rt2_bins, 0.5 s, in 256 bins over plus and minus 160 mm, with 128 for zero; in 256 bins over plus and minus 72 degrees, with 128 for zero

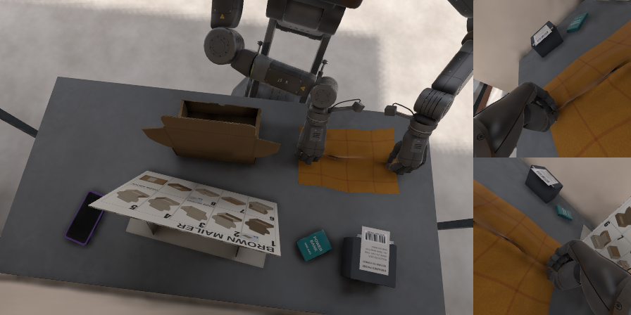R 410 161 797, 1 0 -100, 98 21 1, 0, tips 16 43 121, 21 58 124, 4 58 124, -12 56 122, -28 58 109. L 355 414 796, 1 0 -100, -98 -21 -1, 0, tips 16 -44 121, 21 -58 124, 4 -59 124, -12 -57 122, -28 -59 109. Base. Camera 760 20 1655, -29 -9 -95, -32 95 1

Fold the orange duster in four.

0 156 134 175 129 126 128 255 128 128 128 128 128 128 128 127 128 128 127 128 128 128 128 156 134 176 129 126 128 254 128 127 127 128 129 128 128 128 128 128 129 128 128 129 128 128 128 128
